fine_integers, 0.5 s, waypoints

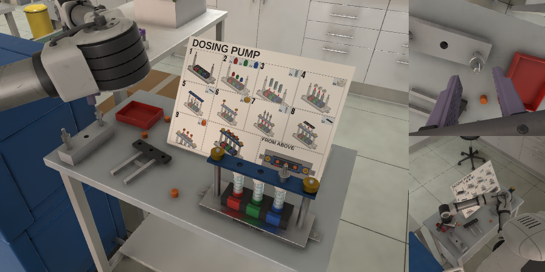R 676 51 135, -1 0 -100, 85 52 -1, 38. Base. Camera 167 -597 579, 68 41 -61, 50 -86 -1
67563,5139,13513,-15321,-27393,112,3789,0,0,0

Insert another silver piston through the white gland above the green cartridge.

67511,5264,8900,-15242,-27530,125,3789,-1,-2,0
